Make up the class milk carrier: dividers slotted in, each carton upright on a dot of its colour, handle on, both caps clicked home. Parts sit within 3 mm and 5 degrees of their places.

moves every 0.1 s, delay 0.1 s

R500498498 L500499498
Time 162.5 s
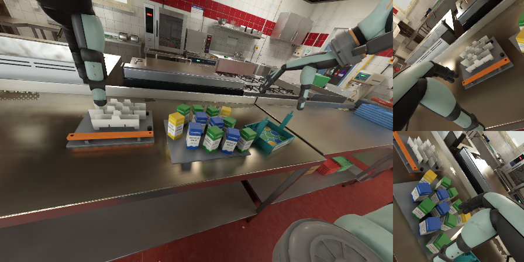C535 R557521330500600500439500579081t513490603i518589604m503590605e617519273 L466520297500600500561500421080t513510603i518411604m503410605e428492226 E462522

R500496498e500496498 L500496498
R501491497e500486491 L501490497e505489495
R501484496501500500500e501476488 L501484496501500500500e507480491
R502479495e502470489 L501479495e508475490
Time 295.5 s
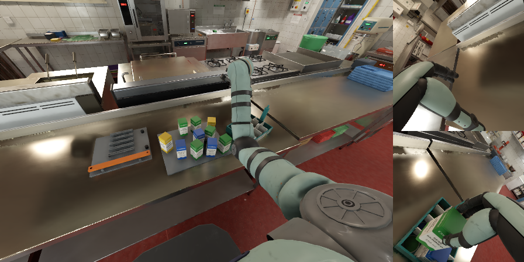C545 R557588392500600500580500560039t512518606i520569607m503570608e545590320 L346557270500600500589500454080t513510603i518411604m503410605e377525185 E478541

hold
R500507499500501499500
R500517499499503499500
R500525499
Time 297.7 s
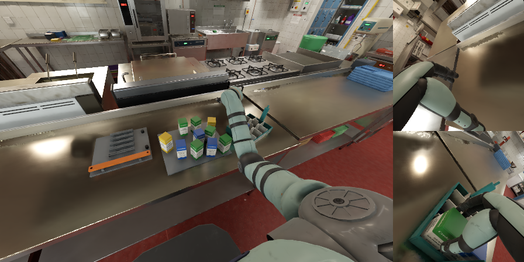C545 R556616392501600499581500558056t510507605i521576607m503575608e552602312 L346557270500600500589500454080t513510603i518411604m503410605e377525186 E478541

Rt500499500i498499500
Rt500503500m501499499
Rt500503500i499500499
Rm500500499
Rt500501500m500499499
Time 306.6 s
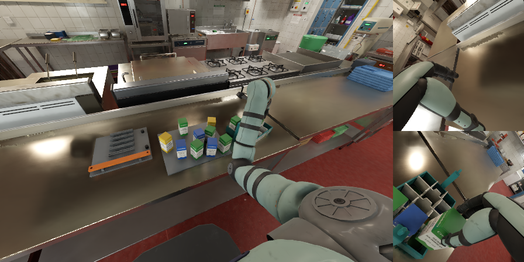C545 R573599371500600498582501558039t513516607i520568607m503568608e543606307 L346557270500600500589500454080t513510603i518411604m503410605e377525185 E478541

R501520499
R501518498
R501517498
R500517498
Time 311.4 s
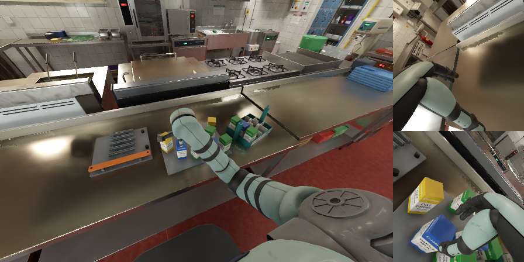C545 R484607345500600501480499598053t513507604i518572605m504572605e542611300 L347557270500600500589500454080t513510603i518411604m503410605e377525186 E478541

hold
R501500499
R502507500500499500500
R502514499
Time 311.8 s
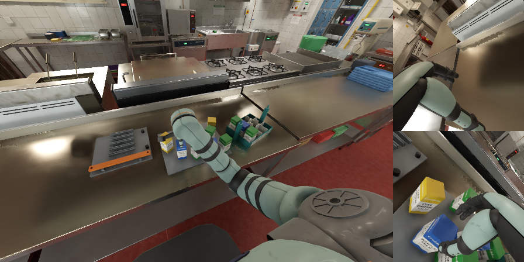C545 R484608345500600500480500598053t513507604i518572605m504572605e542611300 L347557270500600500589500454080t513510603i518411604m503410605e377525186 E478541

R502516499
R501515499
R501509500
hold
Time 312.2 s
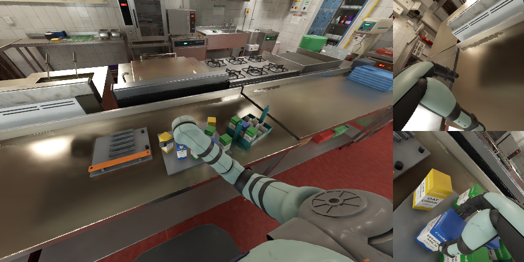C545 R484615345500600500479500598053t513507604i518572605m504572605e547612300 L347557270500600500589500454080t513510603i518411604m503410605e377525186 E478541

hold
hold
Rt502513500i500493500m500494500
Rt501512501i501496501m499496502
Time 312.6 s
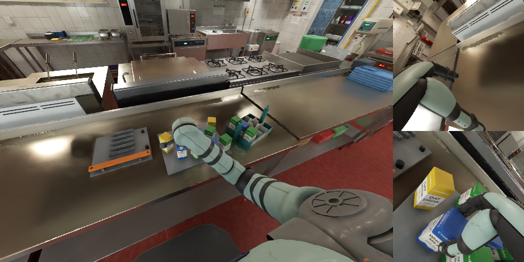C545 R484616345500600500479500598053t513507604i518572605m504572605e548612300 L347557270500600500589500454080t513510603i518411604m503410605e377525186 E478541

Rt501511500i501496501m499496501
Rt501512500i501496501m499496501
Rt501514499i501496501m500495501
Ri501496501
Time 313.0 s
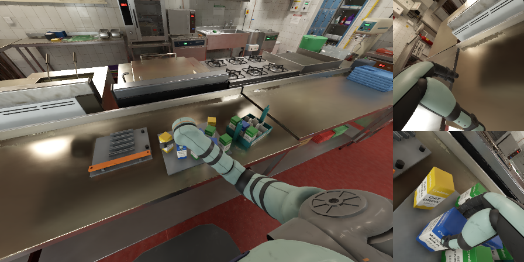C545 R484616345500600500479500598040t514516605i519569607m503569607e548612300 L347557270500600500589500454080t513510603i518411604m503410605e377525186 E478541

Rt500514498i500494500m500494500
hold
Rt499514498
hold
hold
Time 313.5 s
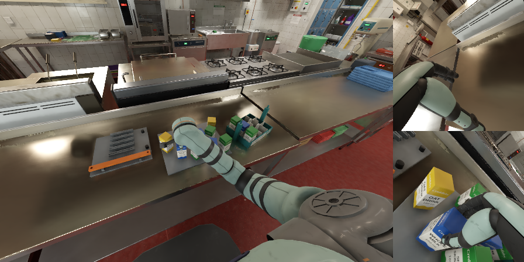C545 R484616345500600500479500598039t513518606i519569607m502569608e548612300 L347557270500600500589500454080t513510603i518411604m503410605e377525186 E478541

hold
R501490499
R501479499e488496504
R501464499e484488512
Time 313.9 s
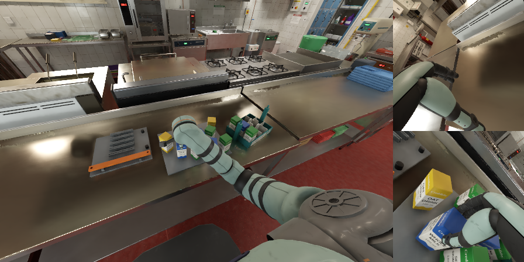C545 R484613345500600500479500598039t513518606i519569607m502569608e547612300 L347557270500600500589500454080t513510603i518411604m503410605e377525186 E478541

R502453500e479483516
R500454500500499501500e487477523
R500463500e521456546
R503468500e535443551
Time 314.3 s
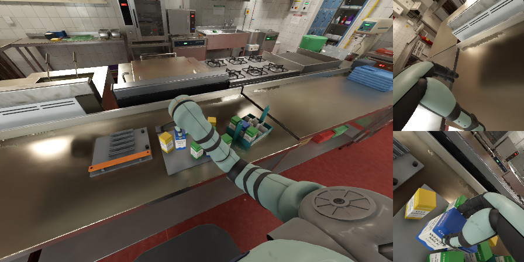C545 R483595345498600500478500597039t513518606i519569607m502569608e540605307 L347557270500600500589500454080t513510603i518411604m503410605e377525186 E478541

R512469504499500499500e531447538
R523466511499497499500e532454526
R533470518499495500500e537468514
R541482524500495501500e540487502
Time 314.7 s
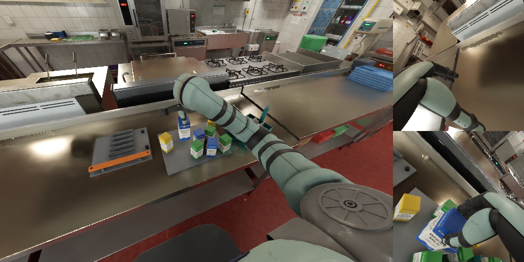C545 R490582349500600500475500597039t513518606i519569607m502569608e555582325 L347557270500600500589500454080t513510603i518411604m503410605e377525185 E478541

R545493527500494500500e542497494
R546497528500493500500e539501490
R547497528500494500500e530508487
R546499528500494500500
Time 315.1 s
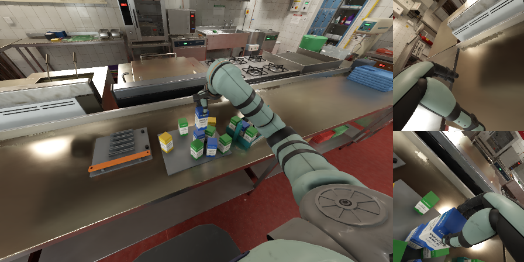C545 R509579361499600499466501594039t513518606i519569607m502569608e573579323 L346557270500600500589500454080t513510603i518411604m503410605e377525185 E478541

R545499528501494499500
R546499528501494499500e513508491
R546498527500493499500e509506493
R545498527500493499500e507502496
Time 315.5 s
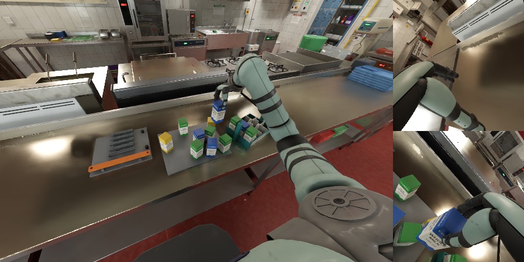C545 R529579374499600499457501590039t513518606i519569607m502569608e581583318 L346557270500600500589500454080t513510603i518411604m503410605e377525185 E478541

R545498527501494500500e505499498
R545499527501494499500e504496500
R545499527501494499500e502491504
R543499526500494499500e500487506
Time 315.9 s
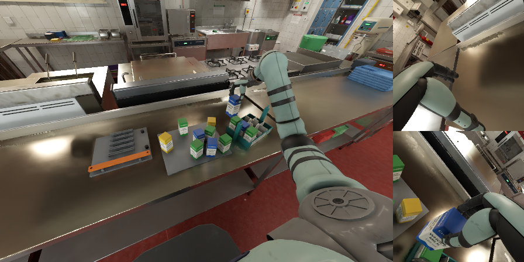C545 R549579387499600499448500585039t513518606i519569607m502569608e584582317 L346557270500600500589500454080t513510603i518411604m503410605e377525185 E478541

R540502524500494499500e498486507
R536509522501494499500
R527515517501496499500
R514517508501498499500
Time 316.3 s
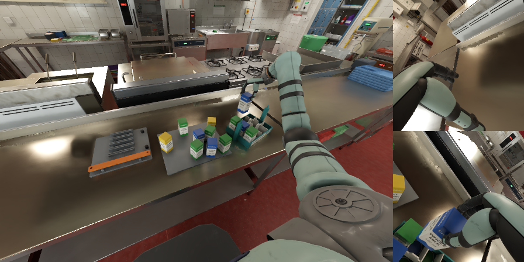C545 R566583398499600499441500580039t513518606i519569607m502569608e584577319 L346557270500600500589500454080t513510603i518411604m503410605e376525185 E478541

R505515502
hold
hold
R499498498
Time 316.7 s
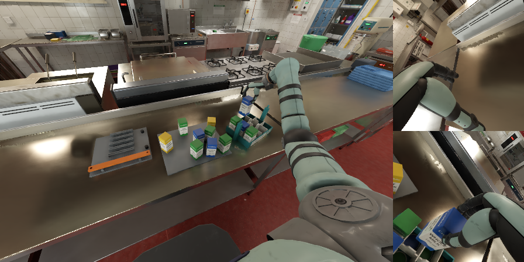C545 R569588400500600500440500580039t513518606i519569607m502569608e584578319 L346557270500600500589500454080t513510603i518411604m503410605e376525185 E478541

hold
R499501498
R498508497501501499500
R498516497502501498500
